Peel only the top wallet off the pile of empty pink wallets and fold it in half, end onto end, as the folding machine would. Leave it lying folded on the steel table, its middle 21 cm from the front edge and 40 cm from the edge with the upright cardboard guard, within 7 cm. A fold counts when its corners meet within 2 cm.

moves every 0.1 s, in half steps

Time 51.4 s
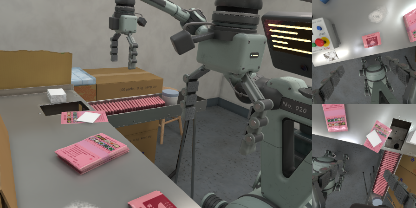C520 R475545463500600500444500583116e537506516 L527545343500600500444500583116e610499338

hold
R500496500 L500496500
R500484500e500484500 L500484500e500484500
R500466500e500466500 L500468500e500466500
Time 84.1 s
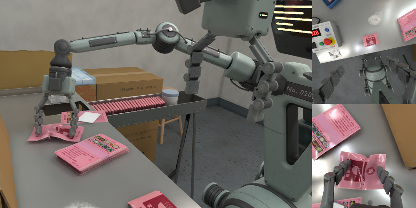C520 R432590419501593463400500496084e510520474 L527533343500600500444500583116e610486338

R500504500500500500503e500500497
R499504498e500500497
R499504498500500500503e499502498
hold
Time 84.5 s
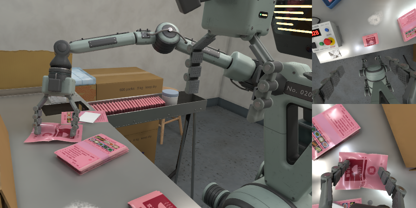C520 R432590419501593463400500496090e510521473 L527533343500600500444500583116e610486338

R500504500500500500503
hold
R500504500
hold
hold
R500504500
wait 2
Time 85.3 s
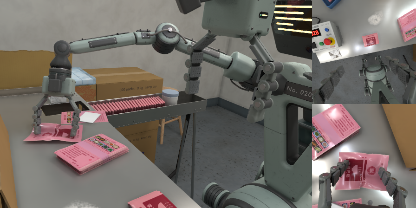C520 R432590419501593463400500496093e510521473 L527533343500600500444500583116e610486338

R501504502500512500500
R501504502502522499500
R501504504504526499500e506484521
R502504503504528499500
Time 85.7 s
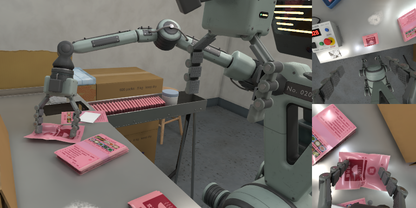C520 R433590419497593464400500509093e511518476 L527533343500600500444500583116e610486338

R502504503504528499500e504490522
R500504503504526499500
R500504503502526499500e503496518
R502504503502526499500
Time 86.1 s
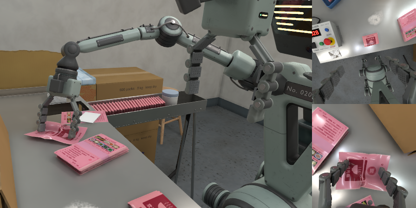C520 R433590420490594468404500529093e512515480 L527533343500600500444500583116e610486338

R501506502502516499500e501502512
R500508500
Re496512508
R501510502502500499503
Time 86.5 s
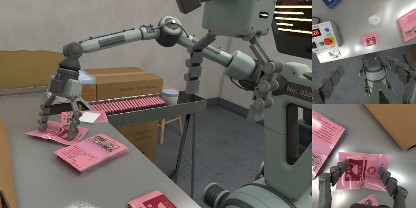C520 R433591420488594469407500535093e512516482 L527533343500600500444500583116e610486338

hold
R500512500500500500506
hold
R500508500
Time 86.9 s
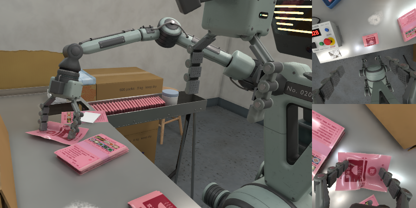C520 R433591420488594469407500536100e511516482 L527533343500600500444500583116e610486338

hold
R500510500
hold
R498510501
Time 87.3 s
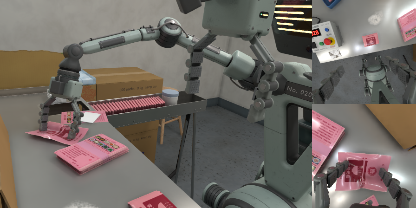C520 R433591420488594469407500536100e511517482 L527533343500600500444500583116e610486338

hold
hold
R500506500502500499497
R500504500
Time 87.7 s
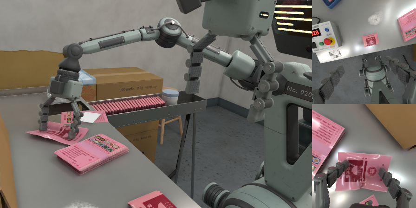C520 R433591420489595470407500536100e511517482 L527533343500600500444500583116e610486338

R500500500
R500494500
R500484503503494500500
R501472504506488498500e498504491
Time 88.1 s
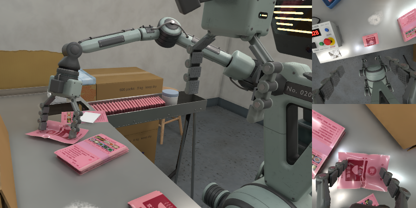C520 R433590420489595471406500534098e511516482 L527533343500600500444500583116e610486338

R502470506510486497500e493510485
R502478509512484496500
R500486507510488497500
R501494504506494498500
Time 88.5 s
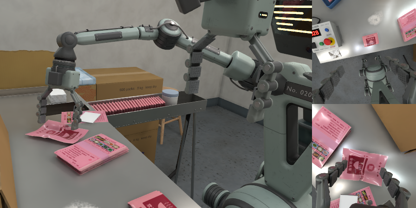C520 R433585422494597477403500524098e511518478 L527533343500600500444500583116e610486338

hold
hold
hold
R498516501504496499500
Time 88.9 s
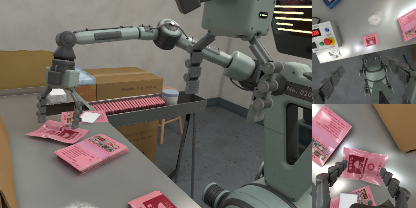C520 R434585422495597478403500522098e511518477 L527533343500600500444500583116e610486338

R500532503507494500500
R500534503
R498524501
R500514500
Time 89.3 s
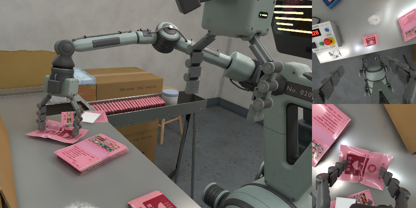C520 R433591422496598481402500520098e510520475 L527533343500600500444500583116e610486338

R502510499502500499495
R500504500e503496490
R500502500500500500490
R501500502
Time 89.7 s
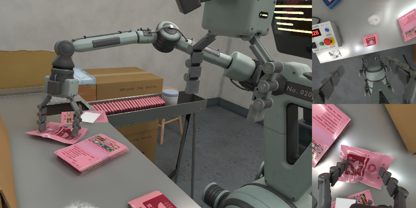C520 R433591422496598481402500520091e510520474 L527533343500600500444500583116e610486338

R501500502500500500490
R498502501502500499492
R500502500502500499490
hold
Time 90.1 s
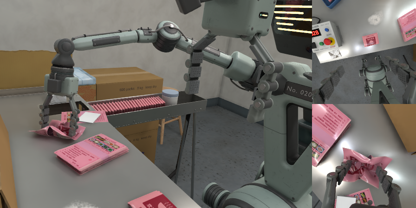C520 R434590422496598482402500520077e510519474 L527533343500600500444500583116e610486338

R501504502500500500494
R500504503
R500504503499500498493
hold
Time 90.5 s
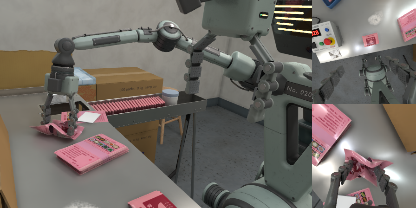C520 R433589423496598481402500520066e510519475 L527533343500600500444500583116e610486338

R500504500500500500490
R500504500502500499495
hold
hold
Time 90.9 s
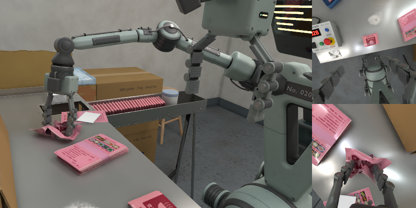C520 R433589423496598482402500520061e510519474 L527533343500600500444500583116e610486338

hold
R500504500
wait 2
R500504500500500500506
hold
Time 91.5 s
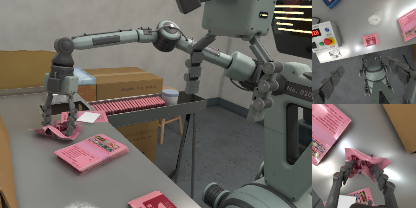C520 R433589423496598482402500520061e510519474 L527533343500600500444500583116e610486338

R500506500
hold
hold
hold
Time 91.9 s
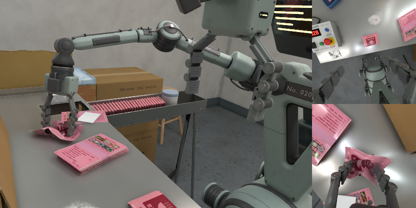C520 R433589423496598482402500520068e510519474 L527533343500600500444500583116e610486338

R500504500500502500505
hold
R500504500
hold
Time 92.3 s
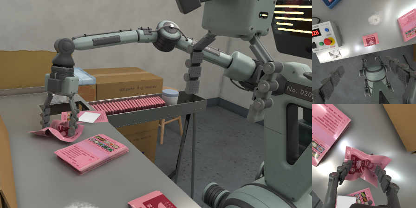C520 R433589423496598482402500521073e510519474 L527533343500600500444500583116e610486338

R500504500500500500506
R500506500
R500506500500500500506
R502506499
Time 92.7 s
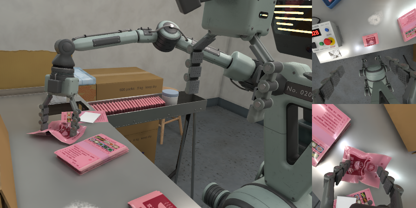C520 R433590423496598482402500521084e510519475 L527533343500600500444500583116e610486338

R500506497499498498506
R499506498
R499506498500500500506
R502508499
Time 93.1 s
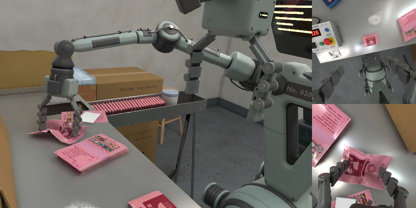C520 R434591422496598481402500520095e510520474 L527533343500600500444500583116e610486338

R500506500500500500505
R500508500
R499508498500500500504
R499508498
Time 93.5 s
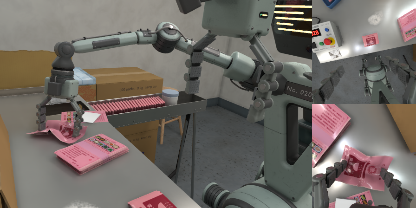C520 R433592422496598482402500520104e510520474 L527533343500600500444500583116e610486338

R499508498500500500503
hold
R500506500
hold
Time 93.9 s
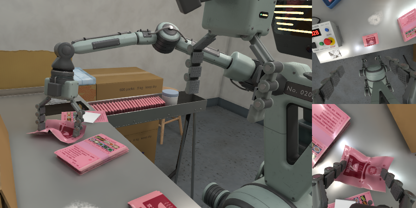C520 R434592422496598482402500520107e510521474 L527533343500600500444500583116e610486338

hold
hold
R505506504500492500500
R510506507500484500500
R512504509500480500500
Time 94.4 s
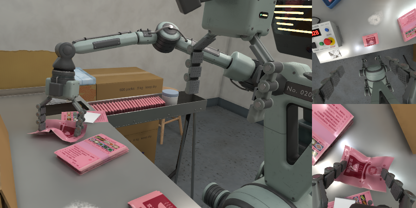C520 R435592423497598481401500514107e510520476 L527533343500600500444500583116e610486338

R512504509499478498500e502496509
R516504511499474498500
R520504510502470499500
R517504509502468499500
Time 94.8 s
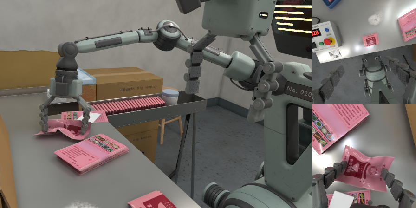C520 R438592425500598481400499495107e510519478 L527533343500600500444500583116e610486338

R515504509500468497500
R512504509499470498500
R512504506499472498500
R514504502502474499500
